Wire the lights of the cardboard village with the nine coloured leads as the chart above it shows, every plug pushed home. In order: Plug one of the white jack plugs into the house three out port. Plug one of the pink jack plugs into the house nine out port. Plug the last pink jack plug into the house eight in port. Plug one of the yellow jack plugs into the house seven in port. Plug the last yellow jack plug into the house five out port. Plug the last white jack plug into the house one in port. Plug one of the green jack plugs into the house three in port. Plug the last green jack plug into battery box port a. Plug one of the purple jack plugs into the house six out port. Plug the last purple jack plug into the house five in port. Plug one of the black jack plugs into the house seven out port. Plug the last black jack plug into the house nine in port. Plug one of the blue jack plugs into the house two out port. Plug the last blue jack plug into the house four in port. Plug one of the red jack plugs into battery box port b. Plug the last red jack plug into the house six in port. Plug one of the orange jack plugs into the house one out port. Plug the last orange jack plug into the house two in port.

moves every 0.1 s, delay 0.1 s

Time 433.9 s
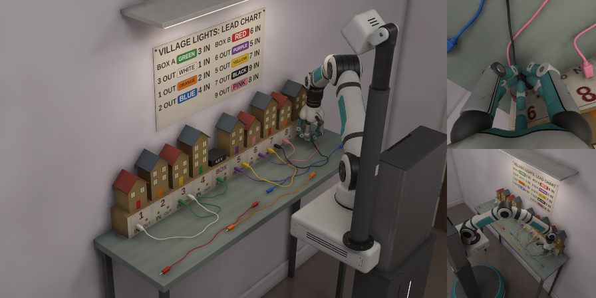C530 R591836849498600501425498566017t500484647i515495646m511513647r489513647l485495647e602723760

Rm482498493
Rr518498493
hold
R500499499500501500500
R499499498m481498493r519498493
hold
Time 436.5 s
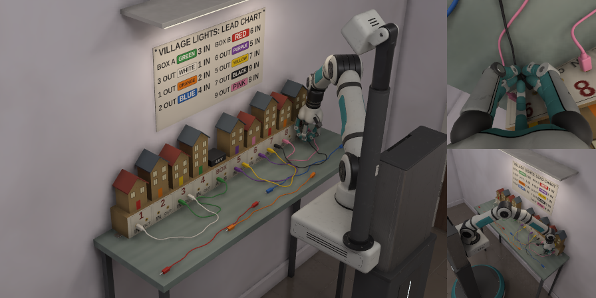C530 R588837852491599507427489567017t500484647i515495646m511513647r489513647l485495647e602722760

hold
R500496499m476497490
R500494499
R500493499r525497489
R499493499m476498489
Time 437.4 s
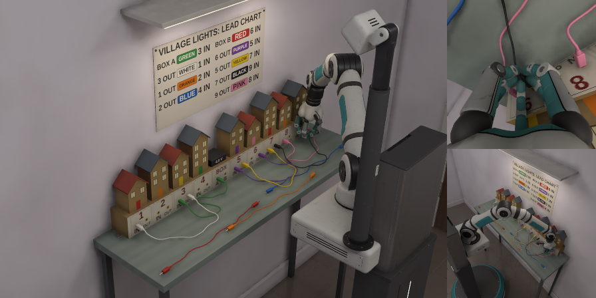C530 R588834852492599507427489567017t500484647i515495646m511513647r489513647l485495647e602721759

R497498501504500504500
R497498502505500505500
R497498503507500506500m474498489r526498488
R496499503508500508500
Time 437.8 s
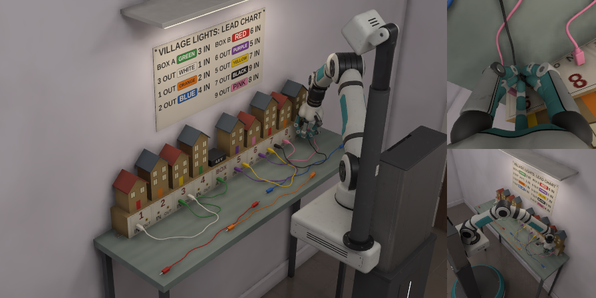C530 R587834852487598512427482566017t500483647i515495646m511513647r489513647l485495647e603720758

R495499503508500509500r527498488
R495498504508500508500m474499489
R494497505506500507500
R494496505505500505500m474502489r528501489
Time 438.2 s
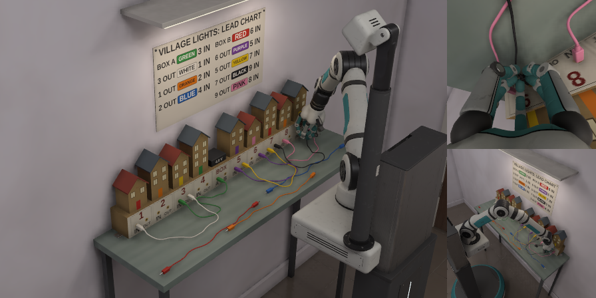C530 R586834853476595521430468564015t500482647i515495646m511510646r489510646l485495647e605717756

R494496506504500504500m473503490r528503489
R493495505504500503500t500503499m473504490
R494497504m473505490r528504489
Rt500504498
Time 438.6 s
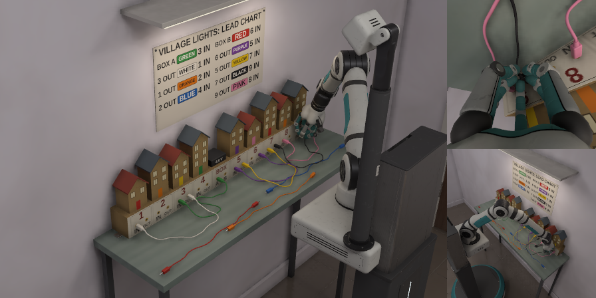C530 R585834854472593525432463563016t500482647i515495646m511510646r489510646l485495647e606717755

Rm472505490r529504489
R496497503r529504489
R497497502t500501499i502500500m473507490r528507489l498499500
R501498499t500497499i505499500m475511490r526511490l494498500
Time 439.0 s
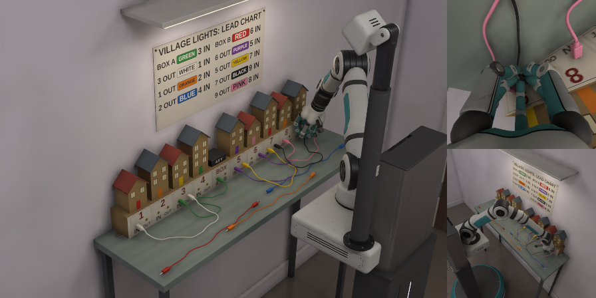C530 R585834854472593525432463563016t500483646i516495646m511511646r489511646l485495647e606717755

R505498495501500501500t500492499i508497500m478515490r523514490l491497500
R507498494t500486500i511496500m481517491r520516490l489497500
R507497493t500482501i512496500m484517491r517517490l489497500
R506495494t500487501m485515492r516515491l491497500
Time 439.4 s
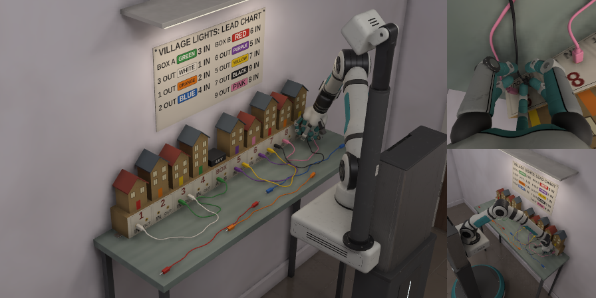C530 R587835852472593525432463563039t500473645i524492646m512525645r489525645l475492646e607716755

R505492494t500495501m486510493r516511492
R504488494t500501501m487505494r515506493
R502484492m505495502r496496502
R499481490m511490504r489491505
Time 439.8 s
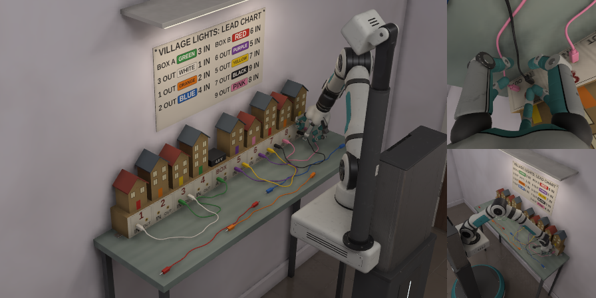C530 R589831850472592526432462562059t500466646i531490646m507538642r496539641l468490646e608713752

R496480489m512490504r488491505
R496487492m508494503r491494503
R499495496m504497501r494496501
Rm501499501
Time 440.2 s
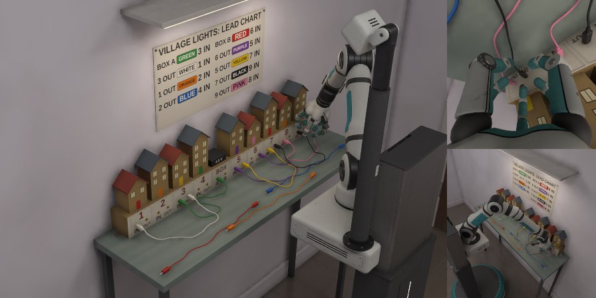C530 R588825846472592526432462563051t500467647i531490646m519528646r483529646l468489646e608709747

hold
hold
hold
R496498489500495498500
R491497478500489496500
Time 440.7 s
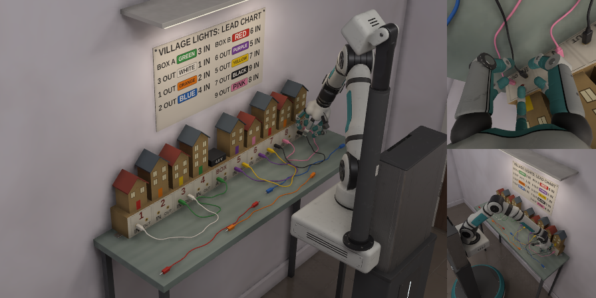C530 R588825846472592526432462563051t500467647i531490646m520528647r480527646l468489646e608709747

R486495465501483494500
R482495456501478492500
R479495452500476491500
R479496452500475490500
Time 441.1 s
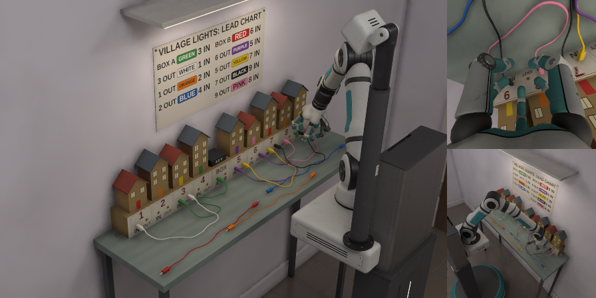C530 R583824833474595520416468544051t500467647i531490646m520528647r480527646l468489646e605703739

R478497452500475490500
R477498453500475491500
R477498453500475491500
R476499454500475491500
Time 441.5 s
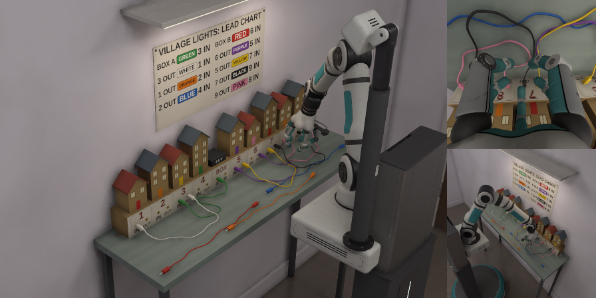C530 R573823812482598513402481509051t500467647i531490646m520528647r480527646l468489646e601696728

R476500454499475491500
R476501454499475490500
R476503454500476491500
R477505453500476491500
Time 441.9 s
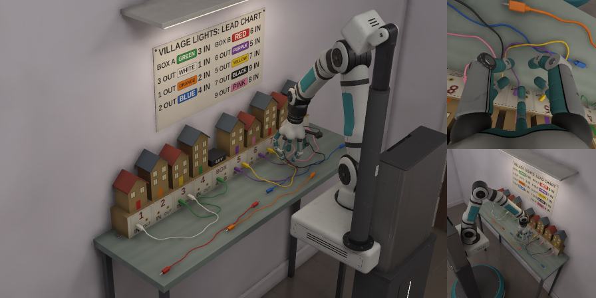C530 R563823792493599508404495472051t500467647i531490646m520528647r480527646l468489646e597693718

R478508453500476491500
R479510456500477492500
R483510464500481493500
R488507474499486495500
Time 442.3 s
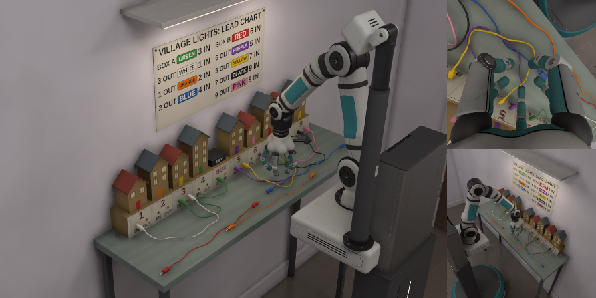C530 R553827772504600509420508440051t500467647i531490646m520528647r480527646l468489646e593691711

R493504483499491497500
R496502489499494499500
R499501495
R500500499500500500500
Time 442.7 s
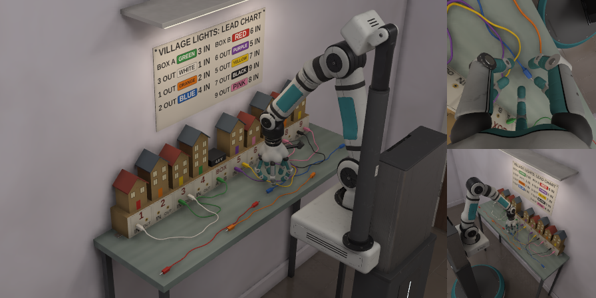C530 R549829764508599509432512428051t500467647i531490646m520528647r480527646l468489646e591691709

hold
R501499500500500500500
hold
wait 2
R502500501
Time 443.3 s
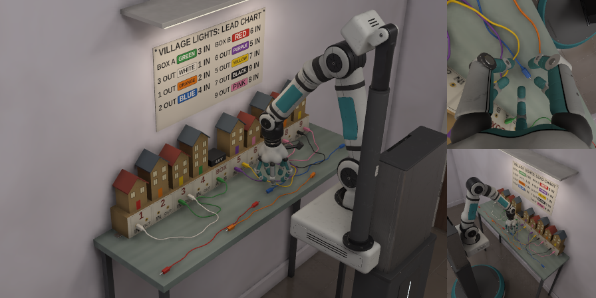C530 R549829763508599509432512428051t500467647i531490646m520528647r480527646l468489646e591691709

hold
hold
hold
R501506501504500496500t500503500i497501500m498497500r502498500l503501500
R502513502508500493500t500505500i496501500m497496500r502497500l504502500
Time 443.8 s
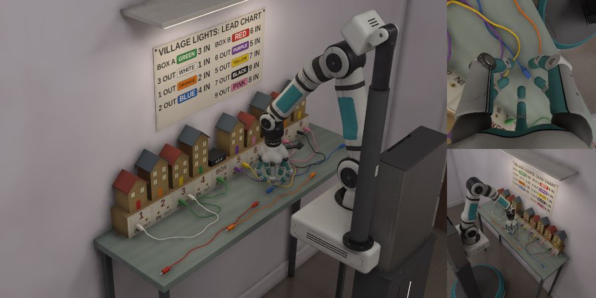C530 R549830764508599509432512428051t500467647i531490646m520528647r480527646l468489646e591691709

R500516503509500492500m497496500r502497500l504502500
R501515503507500493500t500501500i499501500m498498499r501499500l502501500
R501511501504500496500t500505498i494502498m495494497r504494498l507502498
R502507500t500502500i498501500m499498500r501498500l502500500
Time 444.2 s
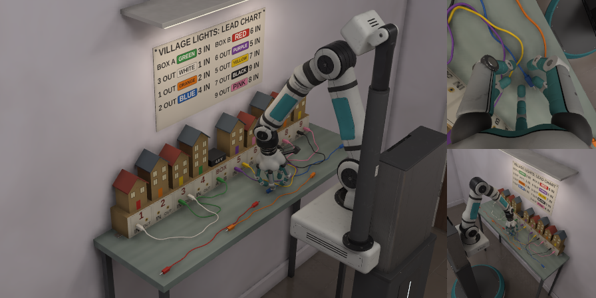C530 R549836765519596520434528430043t500471647i528491646m517524647r482525646l472491646e583694712

R502505500t500505501i495501501m498496501r503496501l505501501
R501503500t500506501i494502501m497495501r503496501l506502501
R501502500t500510500i491503500m494492500r506493500l509503500
Rt500506500i495502500m497496500r507491500l506502500
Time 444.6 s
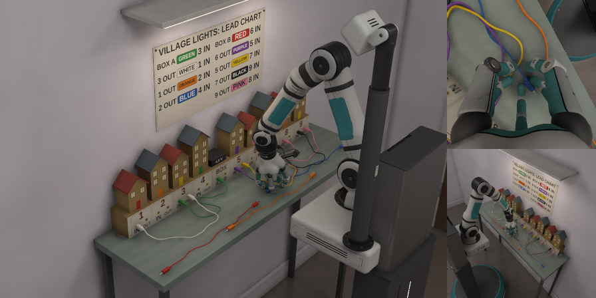C530 R549839765520596521434529430033t500476647i523492647m514519647r485521647l477492647e581695714

R501500499t500505500i495502500m499500500r501500500l505502500
R500500498t500501499i499500499m498499499r502499499l501501499
R500500498t500504498i495502497m494495497r504496496l505502497
R500499498t500506496i491503494m491490494r508491494l510503494
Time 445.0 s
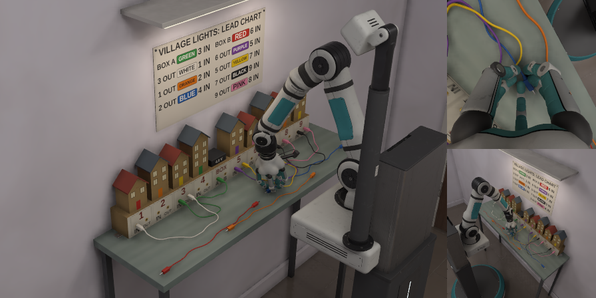C530 R549839765520596521434529430022t500484647i517495647m513515647r487516647l484495647e581695714

R499499498t500509495i487504492m489488491r510488491l513504492
R499499498t500504498i494502497m492494495r508493495l507502496
R497499496t500500501i499500500m494498498r506498498l501500500
R495499493t500503499i496502498m492495496r509495496l504501498
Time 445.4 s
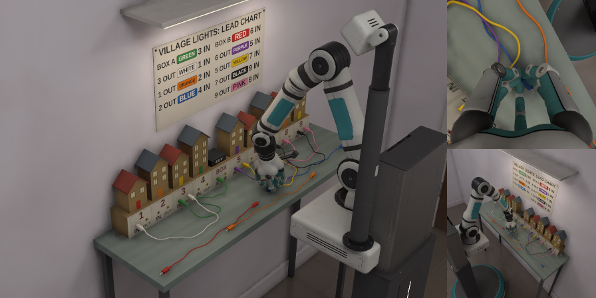C530 R548839764520596521435529430011t500489643i510497642m511509644r487510644l491498642e581696714

R493498491t500505497i493503496m490493494r511492494l507502496
R493498491t500506497m490492494
R493499492t500495503i506498504m499504502r502503502l493497504
R494499493m499506503
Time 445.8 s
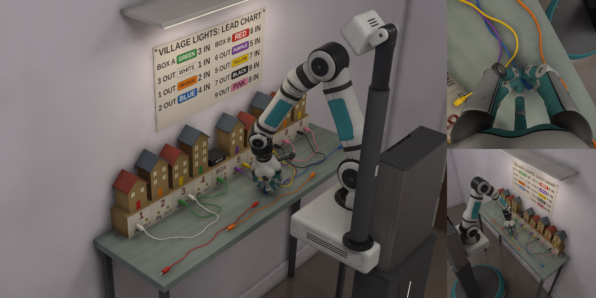C530 R545839761520596521435529430011t500489644i509497642m511509644r488510645l492498642e580695712

R497498495m498506502r503504502
R500496498m497504501r505503501l497499502
R501492500i501500501m496502500r506502500
R501487500r506500499
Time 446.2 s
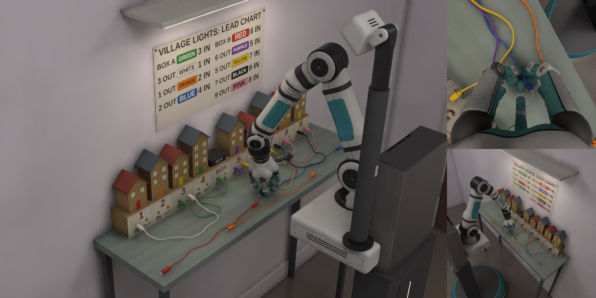C530 R543838759520596521434529430020t500484647i515495646m512514648r487515648l485495646e579695711

R501483500m495500499r506499498
R502483500m494500498r506498498
R502489500m493499498r507498498
Rm493499497r507497497
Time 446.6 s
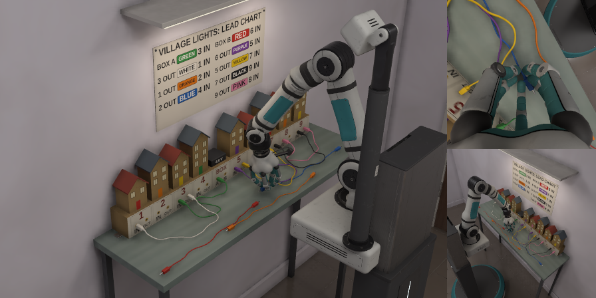C530 R543832759520596521435529430021t500484647i516495647m513515648r488516648l484495647e583693708

R501499500m492498497
Rr508496496
Rm492498497
Rm491498497r508497496
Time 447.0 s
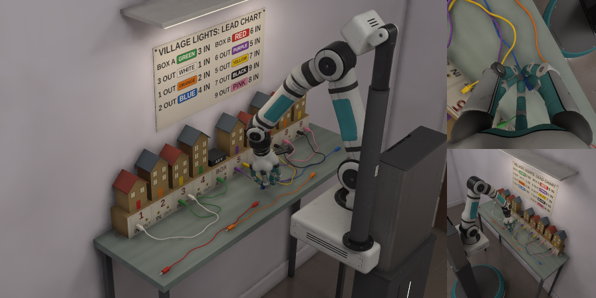C530 R543831759520596521434529430020t500484647i516495647m512515648r488515648l484495647e584693708

Rm491498496r509497496
Rm490498496r509497496
R500499500m490498496r509497496
R492497494500501501500m490498496r510497495
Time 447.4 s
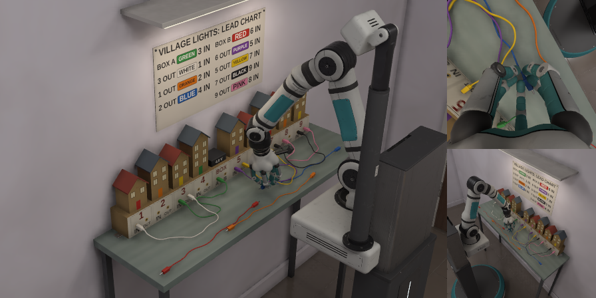C530 R543831759520596521434529430019t500484647i516495647m512514647r488514647l484495647e584693708

R482496487500503501500
R471494477500504501500m489498496r511497496
R463494469500504501500
R460496463500504501500r511498496
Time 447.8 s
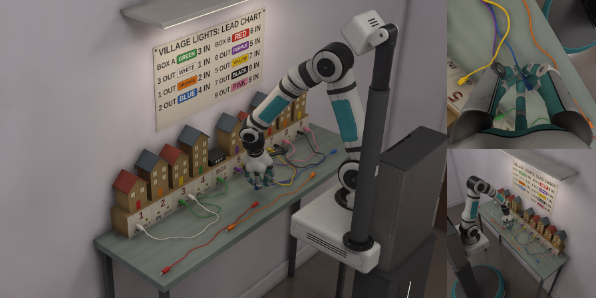C530 R536830753520596520432529433018t500484647i516495647m511513647r488513647l484495647e581693706

R461498461500504501500m488498496r512498495
R462498460499504502500
R462499460499504502500m487498496r512498495
R463499460499504502500r513498495
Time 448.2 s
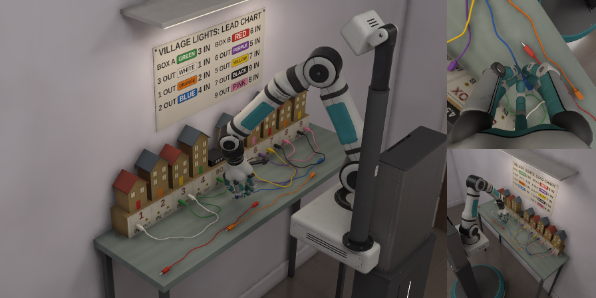C530 R518829736520596520428528437018t500484647i516495647m511513647r489513647l484495647e573696701

R462499460499504502500
R462498460499504501500m487498495r514498495
R462498460499504501500m486498495
R462499460499504502500
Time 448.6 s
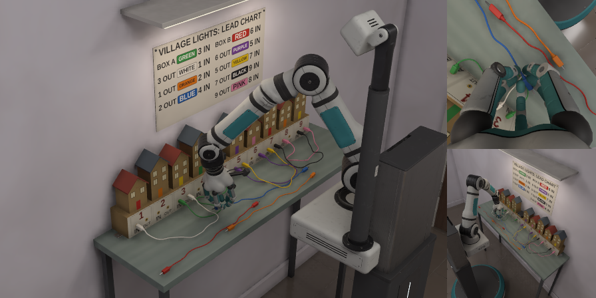C530 R501828719520596518423527442018t500484647i516495647m511513647r489513647l484495647e564700696

R461499461499504502500r515498495
R461498462500504502500m485498495
R461498462500504502500
R461498462499504501500r516497494
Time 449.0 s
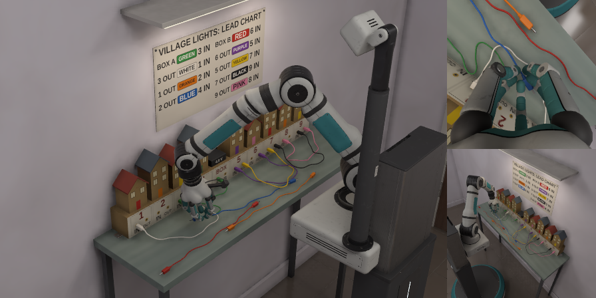C530 R483828702519597517419525446018t500484647i516495647m511513647r489513647l484495647e554707690

R461497463499504502500m485498494
R463496469500510504500m484498494
R468494478499517505500r517497494
R481491496499524507500
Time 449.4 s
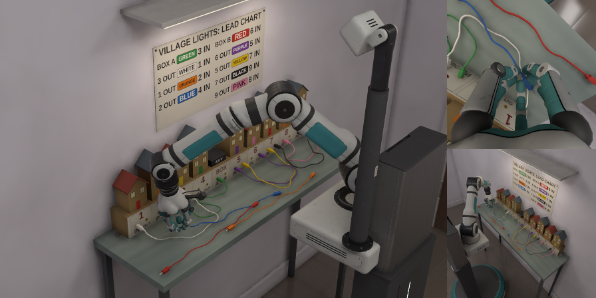C530 R466827686518597516414523454018t500484647i516495647m511513647r489513647l484495647e544716684

R495489514499530509500m483499493r517497493
R505488524499533510500
R509490528499533509500r518497493
R510495529499532509500r518497493
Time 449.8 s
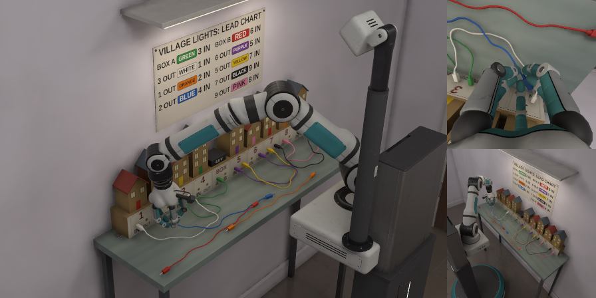C530 R461824689511599508401512494017t500484647i516495647m511513647r489513647l484495647e545715687

R511501530499532509500m482499493r518498492
R514513530500532508500
R516524530500531508500
R512527526500524507500r519497492
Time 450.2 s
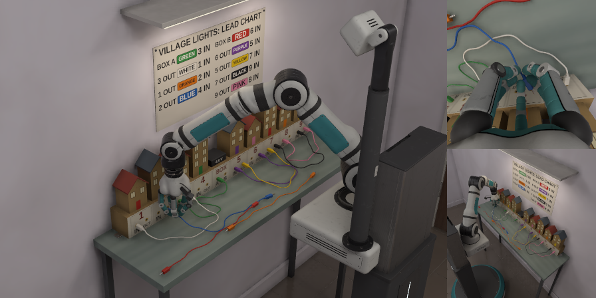C530 R465825702501600504409500541018t500484647i516495647m511513647r489513647l484495647e551709693

R506522519500515505500m481498492
R500515512500507502500
R497509508
R497504504m480498492r520497492
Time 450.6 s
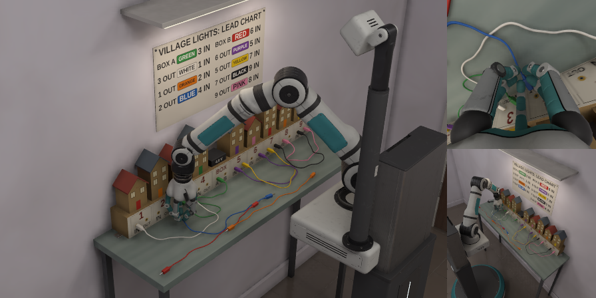C530 R468835710495600504423494563017t500484647i516495647m511513647r489513647l484495647e551710697

R500500501
hold
hold
Rm479499492r521497491
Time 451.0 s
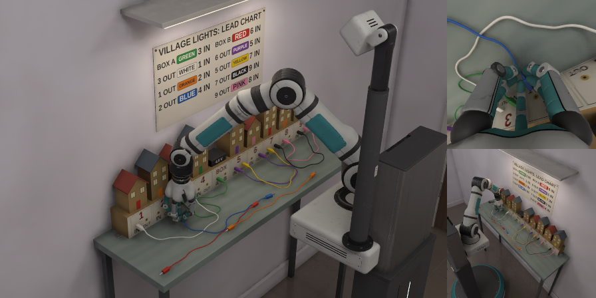C530 R467836711495600504423494563018t500484647i516495647m511513647r489513647l484495647e549711698

hold
R500500502502501502500
R498501504503502504500
R498500503502502504500m478498492r522497491
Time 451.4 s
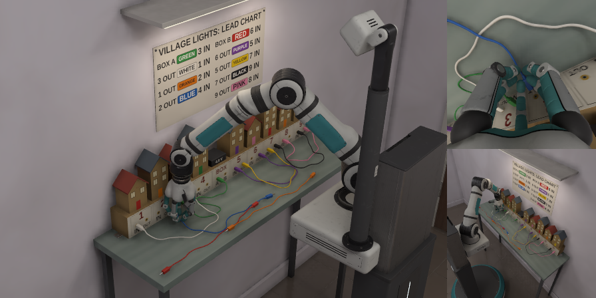C530 R466837712494600505423492564018t500484647i516495647m511513647r489513647l484495647e550711698

R499499503m478498491r522497490
R499499502
R499499502r522497490
R499499502
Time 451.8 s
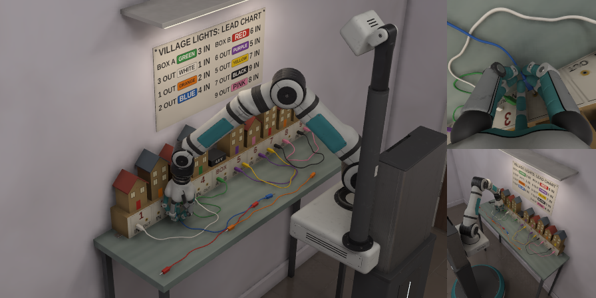C530 R465837713491599507425489565018t500484647i516495647m511514647r489514647l484495647e550711698

Rm477497491r523497490
R500499501m477497490
hold
Rm476498490
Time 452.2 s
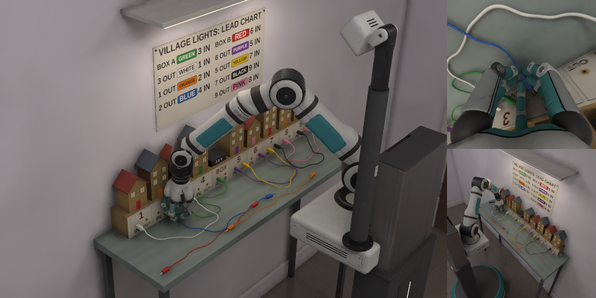C530 R464837713491599507425489565017t500484647i516495647m511513647r489513647l484495647e549711698

hold
Rr524497490
Rm476498489r524497489
R501497500
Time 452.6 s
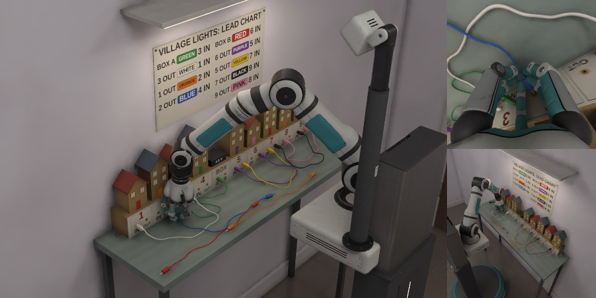C530 R464837713491599507425489565017t500484647i516495647m511513647r489513647l484495647e549711698

R501494500
R501493501m475498489r525497489
R501492501
R501492501
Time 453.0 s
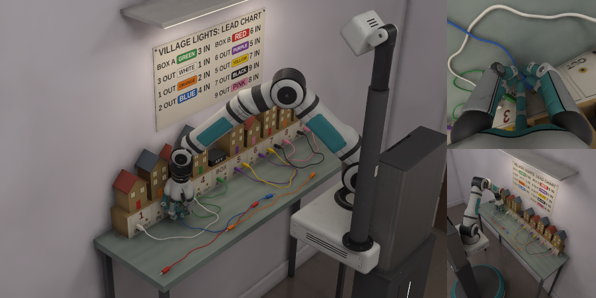C530 R464836713491599507425489565017t500484647i516495647m511513647r489513647l484495647e550711698

R501492501
R500493502
R499495502501500501500m474498489r526497489
R499498503503500503500
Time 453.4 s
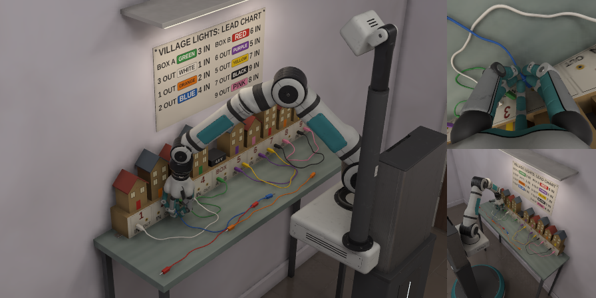C530 R464834714492599507425489565017t500484647i516495647m511513647r489513647l484495647e551710698

R498499503505500505500r526498488
R497498503506500507500
R496498504507500508500t500501499r526498488
R496499505507501509500m473500489r527499488
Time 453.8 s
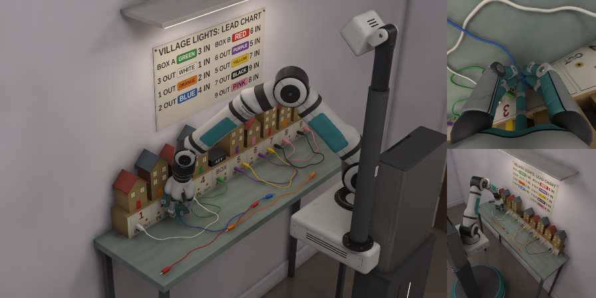C530 R463834715485598513426480564017t500483647i516495647m511512646r489512646l484495647e552709697

R495498505507500509500
R495498505506500508500t500502499r527501489
R494497505505500506500t500503499m472504490r527502490
R494496506504500505500r528503490
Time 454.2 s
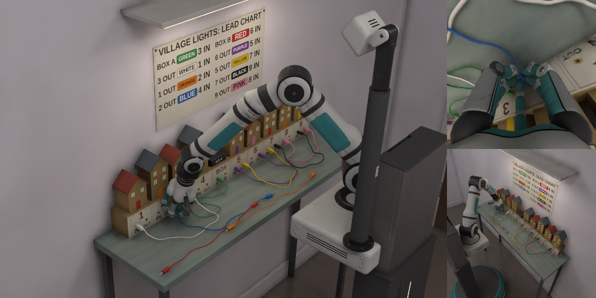C530 R463834715475594522428467562015t500482647i516495647m511509645r489509645l484495647e554707695

R494496506t500504499m472506491r528504490
Rt500505498r528505490
R495497505501500502500t500505498m471507491
Rt500505498r529505490
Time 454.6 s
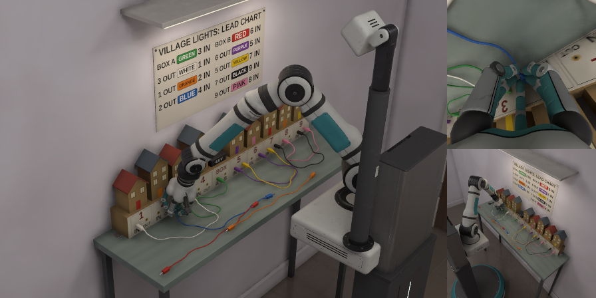C530 R462834716473593524429464561016t500482648i516495647m511511646r489511646l484495647e554707695

Rt500506498m471506490
R497499503t500505497i501500500m472507490r528506490l499500500
R501499500t500501497i504499500m474511490r526510490l496499500
R505500496t500497497i507498500m476515490r524514491l493498500
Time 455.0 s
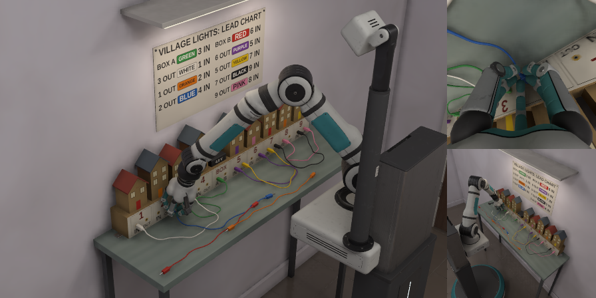C530 R462834716473593524429463561017t500482647i516495647m511512647r489512646l484495647e554707695

R507500494t500491498i510497500m479517490r521516491l490497500
R508499494t500484500i511496500m482517490r518517491l489496500
R507497495t500485501i510497500m484516490r516516491l490497500
R506495495t500491502m486510492r516513491
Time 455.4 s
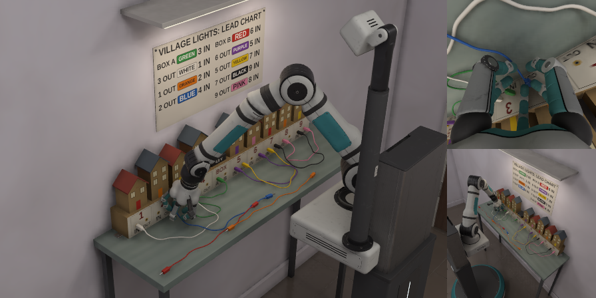C530 R465835714472593524429463560046t500472644i526491647m511531645r489529646l474491646e556705693

R504489495t500497502i504499500m486505493r515508492l496499500
R503484494m500496501r503500499
R501482492m510490505r492492504
R498480490m512488505r490491504
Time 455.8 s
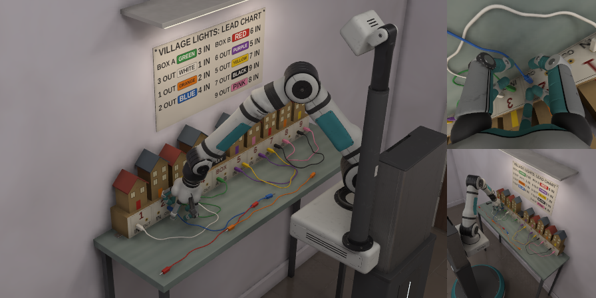C530 R466830711472593525430463560058t500466646i531490647m507538642r494538642l469490646e558703692

R498485493m510492503r490492504
R500493497m505496501r493495502
Rr495497501
hold
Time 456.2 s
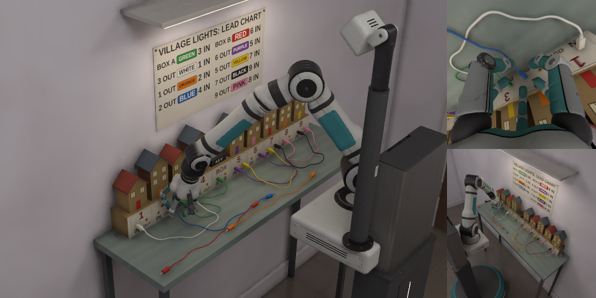C530 R465825708472593525430463560051t500466647i532490647m519528646r482529647l468490646e561701691

R502499501r499499500
R510498505498502500500
R520497510496503500500
R533495517493505500500
